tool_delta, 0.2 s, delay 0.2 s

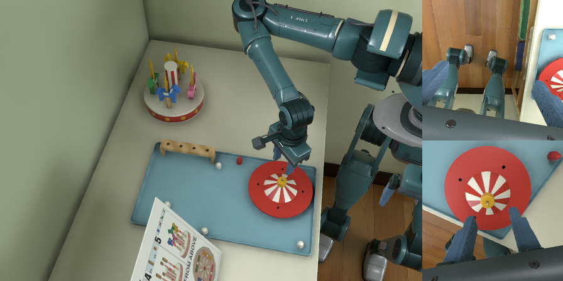R 185 940 591, 0 100 1, -52 -1 85, 43. L 420 810 392, 0 100 0, -91 0 40, 110. Base. Camera 1870, -1 82 58, 100 1 0

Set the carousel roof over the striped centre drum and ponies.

R499485514501500494500 L500500500 B500500500
